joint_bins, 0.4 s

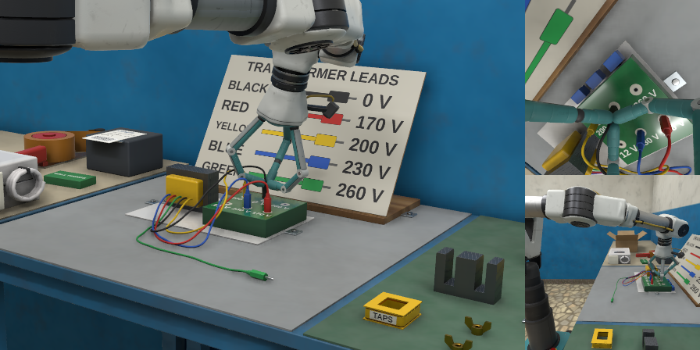R joints 91 7 -109 39 -65 68 7, 722 52 41, 4 24 -97, -94 -32 -12, 3, tips 0 -6 166, 5 4 166, -9 7 168. Torso joints 338. Camera -420 -819 432, 77 59 -24, 61 -79 2

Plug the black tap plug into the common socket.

128 127 128 127 128 128 127 0 128 128 127 128 128 128 129 128 128 128
